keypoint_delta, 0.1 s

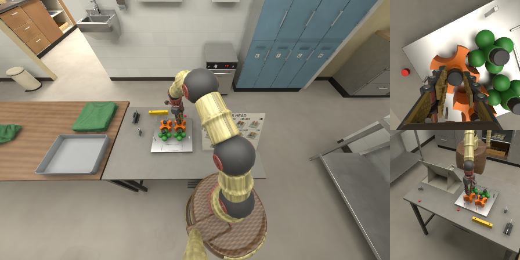R -121 812 618, 0 100 0, -37 0 -93, 29. Base. Camera 1738, 0 84 55, 100 0 0

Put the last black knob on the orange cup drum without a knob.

R499502500506500511496500489 B500500500
